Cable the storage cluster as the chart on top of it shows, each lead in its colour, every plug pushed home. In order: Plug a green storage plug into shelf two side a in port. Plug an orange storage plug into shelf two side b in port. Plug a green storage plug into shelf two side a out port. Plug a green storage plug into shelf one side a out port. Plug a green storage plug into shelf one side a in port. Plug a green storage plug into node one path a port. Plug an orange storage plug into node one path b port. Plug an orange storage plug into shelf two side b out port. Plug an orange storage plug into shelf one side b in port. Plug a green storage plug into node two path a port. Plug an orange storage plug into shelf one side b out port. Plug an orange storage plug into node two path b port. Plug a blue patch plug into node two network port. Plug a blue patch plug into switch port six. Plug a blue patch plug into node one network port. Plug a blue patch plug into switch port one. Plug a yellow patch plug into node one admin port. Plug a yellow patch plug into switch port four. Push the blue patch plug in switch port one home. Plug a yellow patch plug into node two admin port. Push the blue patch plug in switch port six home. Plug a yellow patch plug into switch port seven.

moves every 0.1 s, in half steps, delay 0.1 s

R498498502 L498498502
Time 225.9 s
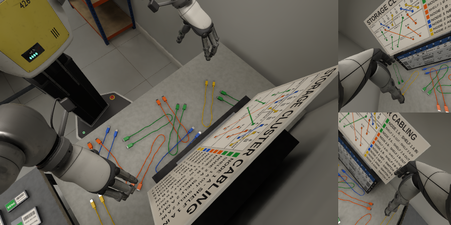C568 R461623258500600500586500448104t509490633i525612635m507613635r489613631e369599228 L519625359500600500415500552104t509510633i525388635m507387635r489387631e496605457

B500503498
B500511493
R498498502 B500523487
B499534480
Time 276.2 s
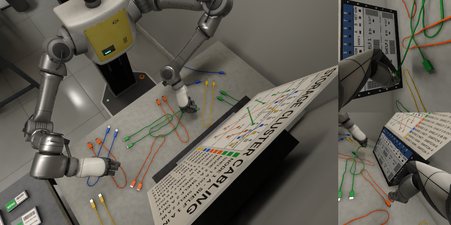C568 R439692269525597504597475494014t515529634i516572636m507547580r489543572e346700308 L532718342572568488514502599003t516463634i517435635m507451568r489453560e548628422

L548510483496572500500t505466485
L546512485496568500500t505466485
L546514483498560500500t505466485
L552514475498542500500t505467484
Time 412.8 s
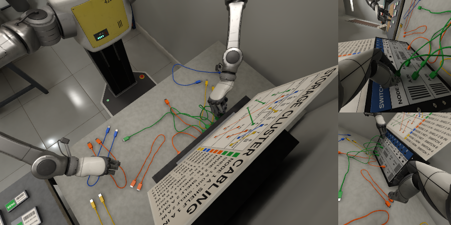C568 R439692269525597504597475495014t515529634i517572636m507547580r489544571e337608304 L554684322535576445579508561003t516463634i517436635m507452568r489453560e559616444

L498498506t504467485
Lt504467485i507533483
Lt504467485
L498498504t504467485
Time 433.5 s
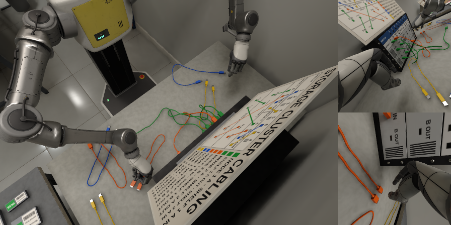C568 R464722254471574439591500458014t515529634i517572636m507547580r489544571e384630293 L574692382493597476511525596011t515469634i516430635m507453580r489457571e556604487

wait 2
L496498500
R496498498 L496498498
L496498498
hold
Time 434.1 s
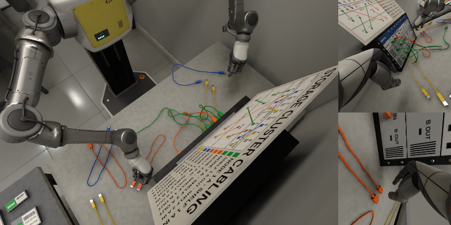C568 R463722254471574439591500458014t515529634i517572636m507547580r489544571e384630293 L574692381493597476511525596011t515469634i516430635m507453580r489457571e556604486

hold
R498516502500496500500t500501500i499499500
R498536504500494498500t500504499i500496499
R496552504500492498500t501510498i501490498m500500498r500500498e506538502
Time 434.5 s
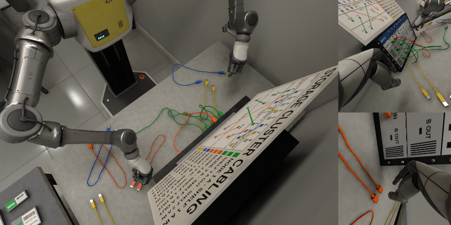C568 R463723254472574438591500459014t515529634i517572636m507547580r489544571e383631293 L574692381493597476511525596011t515469634i516430635m507453580r489457571e556604486

R496558504500492500500t500501500i500499500m499500500r501500500
R496548502r500500501
R496532498i499505501r500500501
R494514492
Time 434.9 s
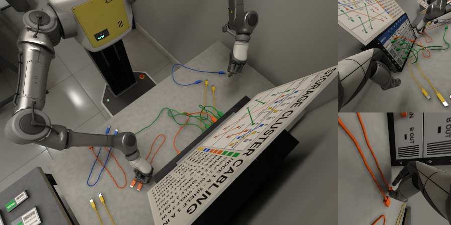C568 R463735254475574437593500463008t516533634i517568635m507547580r490543571e384639293 L574692381493597476511525596011t515469634i516430635m507453580r489457571e556604486

R492504486
R490500482
R490500482i500502500
R490502484
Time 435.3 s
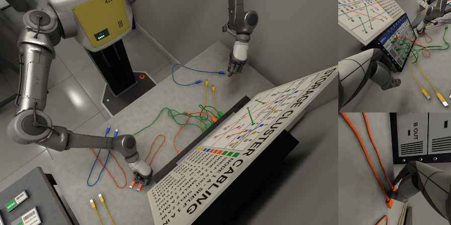C568 R462736252475574437593500463011t515531634i516569635m506547580r489544571e384641294 L574692381493597476511525596011t515469634i516430635m507453580r489457571e556604486

R492502486
R494502490
Ri499503501
hold
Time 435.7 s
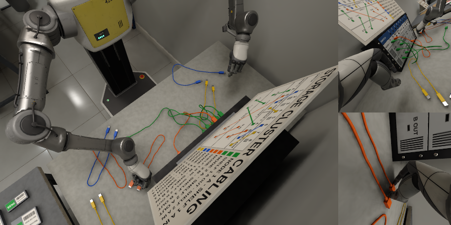C568 R461737249475574437593500463011t515531634i517569635m506547580r489544571e383641294 L574692381493597476511525596011t515469634i516430635m507453580r489457571e556604486

hold
Rt500503500i500499500
Rt501504500i501496500
hold
Rt501505500i501495500
R496504500500500500500t501504500i501494500
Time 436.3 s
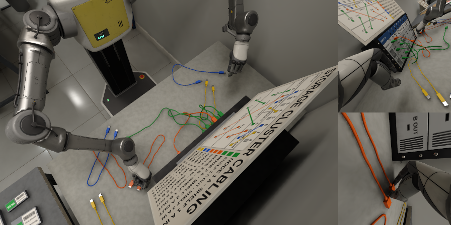C568 R461736249476574437593500463008t516534634i517568636m506547580r489544571e383641294 L574692381493597476511525596011t515469634i516430635m507453580r489457571e556604486

Rt500499500i500498500
Rt501509497i502489496m500500499r500500499
R494504498t502519493i504480492m500500496r500500497
Rt503526489i505473488
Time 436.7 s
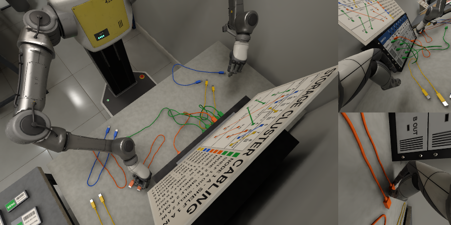C568 R461736249476574437593499463005t516536634i517566636m506547580r489544571e382641294 L574692381493597476511525596011t515469634i516430635m507453580r489457571e556604486

Rt502525490r500500497
R496498502t502524491m500500497r500500497
R496484500t502523491m500500497r500500497e506484498
R498472500t502521492i504477491m500500497r500500497
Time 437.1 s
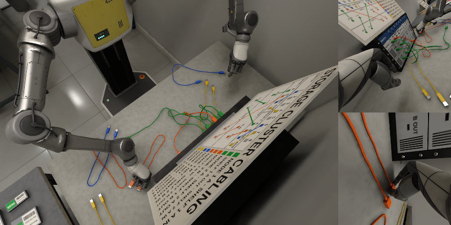C568 R461736249476574437593499463003t516538633i517565635m506547576r489544567e382641293 L574692381493597476511525596011t515469634i516430635m507453580r489457571e556604486

R498468502t501513496i503485495m500500497r500501497
R498474502t501510497i502488496m500500497r500501497
Rt501510497m500500497r500501497
Rt501510497i501488496m500500497r500501497
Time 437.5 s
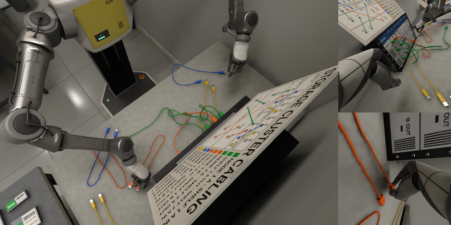C568 R461731249476574437593500463004t516537634i518566635m507548571r489545563e381636293 L573692381493597476511525596011t515469634i516430635m507453580r489457571e555604486

Rt500511497m500500497
Rt501511497m500501498r500501499
R498488502t501514495i502486495r500501499
R498470504500498500500t501515495i502485495m500501499
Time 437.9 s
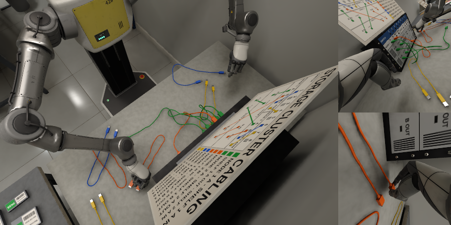C568 R461731249475574437593500463004t516536634i517565635m507548568r489545561e381636293 L574692381493597476511525596011t515469634i516430635m507453580r489457571e555604486

R494456516500494500500t501515495
R487454538500490500500t501515496i503484495e474464496
R477454564500482498500t501517495i503483494e460462501
R469452586500474498500t502520493i504479492e446462503
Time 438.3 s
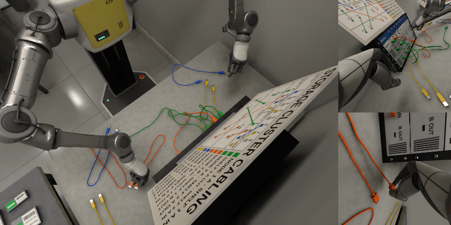C568 R460723253478574436595500467005t516537634i517565635m507549568r489546560e377630293 L574692381493597476511525596011t515469634i516430635m507453580r489457571e556604486

R467454602500466500500t502524490i504476490e436466505
R474458608500462500500t503527489i505473488e440472507
R493478602500454498500t503530487i504470486e456492507 L498498500
R523504590500442498500t503532485i505467483e476512502
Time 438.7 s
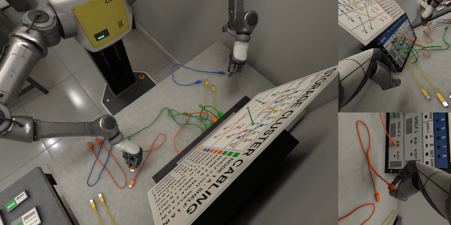C568 R455713273495573432600499491004t516537634i518565635m507549567r489546560e364622294 L573692381493597476511525596011t515469634i516430635m507453580r489457571e556604486

R553524567502436498500t504533485i507468484e500530498
R577534543502432498500t504532485e518550496
R594534517502434498500t504532485e526574496
R606528492502440498500t504532485
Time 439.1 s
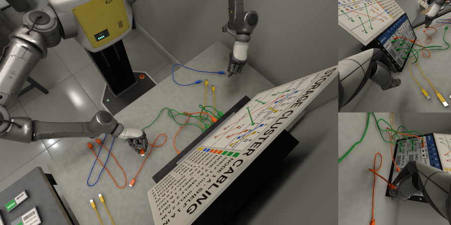C568 R467716289526573437594497535003t516537634i517565635m507549567r489546560e363627294 L573692381493597476511525596011t515469634i516430635m507453580r489457571e556604486

R596520471502454498500t504532485
R575514455502472500500t504532485
R553510455502486500500t504532485
R538506465t504532485
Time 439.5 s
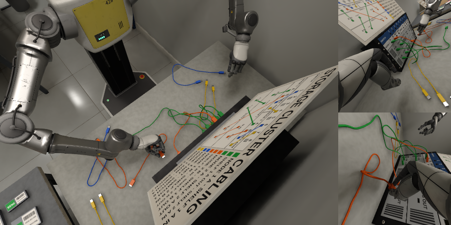C568 R488722284545574450576497564003t516537634i517565635m507549567r489546560e369647294 L574692381493597476511525596011t515469634i516430635m507453580r489457571e555604486

R522504478t504532485
R508500490t503532485
Rt503532485
Rt503532485
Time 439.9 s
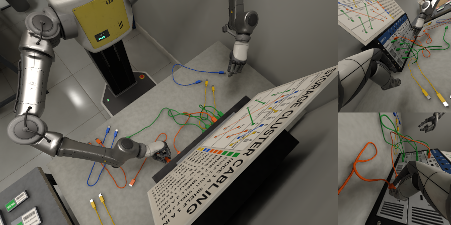C568 R494723278547574452575496566003t516537634i517565635m507549567r489546560e374653295 L573692381493597476511525596011t515469634i516430635m507453580r489457571e555604486

Rt503532485
Rt503532485
Rt503532485
Rt503532485
Rt503532485
Rt503532485
Rt503533485
Rt503533485
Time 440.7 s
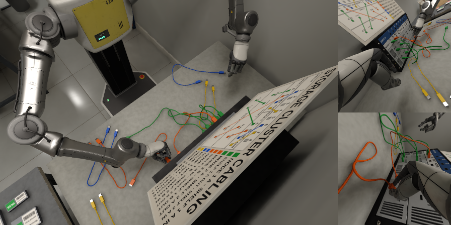C568 R494723278547574451575496566004t516537634i517565635m507549567r489546560e374653295 L573692381493597476511525596011t515469634i516430635m507453580r489457571e555604486

Rt503533485
Rt503533485
Rt503533485
Rt503533485
R496498504t503533485
R484498518t503533485
R468498534t503533485
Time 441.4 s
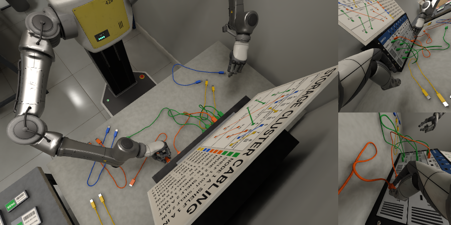C568 R493723279547574451575496566004t516537634i517565635m507549567r489546560e373653295 L574692381493597476511525596011t515469634i516430635m507453580r489457571e555604486

R453496547500502498500t503533485
R441494549500510498500t503533485
R428486531500526500500t503533485
R420474503500542502500t503533485
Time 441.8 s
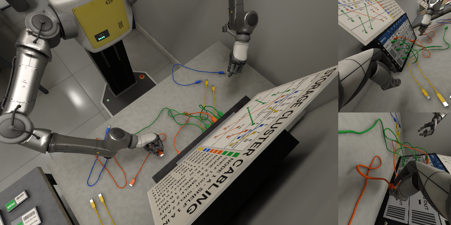C568 R483722288544573448579495562004t516537634i517565635m507549567r489546560e366647295 L573692381493597476511525596011t515469634i516430635m507453580r489457571e555604486

R414468477500556502500t503533485
R409466461500566502500t503533485
R407466453500570502500t503533485e488438504
R407466451500570502500t503533485e492452506
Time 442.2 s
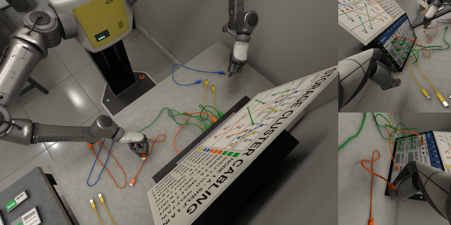C568 R463715282519574435597496523004t516537634i517565635m507549567r489546560e362626294 L574692381493597476511525596011t515469634i516430635m507453580r489457571e556604486

R409466451500570504500t503533484e492464506
R409470451500570504500t503533484e490472504
R407476449500572504500t503533485e498482504
R409490449500572504500t503533485e502494500
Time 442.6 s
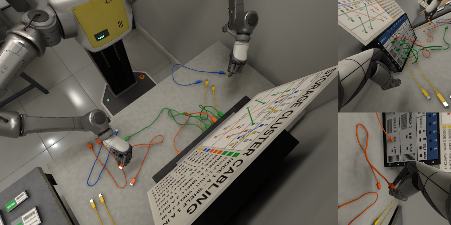C568 R442709272483575435596497472004t516537634i517565635m507549567r489546560e358617295 L573692381493597476511525596011t515469634i516430635m507453580r489457571e556604486

R409512447500570504500t503533485e512510498
R411534447500570502500t503533485e520522494
R413558447500568502500t503533485e528540492
R419568451500564502500t503533485e528544490
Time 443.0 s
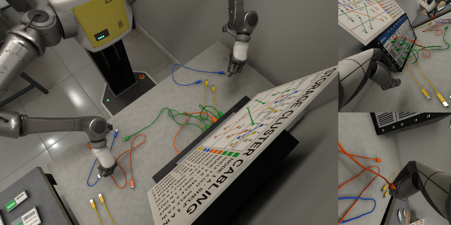C568 R418715260450575456565499424004t516537634i517565635m507549567r489546560e358620295 L573692381493597476511525596011t515469634i516430635m507453580r489457571e556604486

R439572463500548502500t503533485e532552492
R462568477500530500500t503533485e530548494
R480560490500516500500t503533485i506468484
R494546496t503533484
